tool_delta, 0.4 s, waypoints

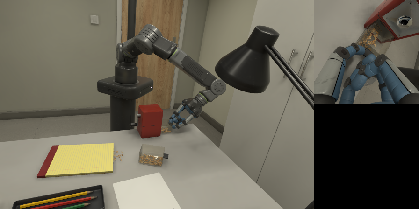R 109 392 744, -70 67 -26, -35 0 94, 17, tips 0 -15 147, -20 0 94, 0 17 148, 12 0 125. Camera 427, 3 38 92, 100 -9 0

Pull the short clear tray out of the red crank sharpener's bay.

R500500500500500500485t500511494i500500500m501483492r502500499
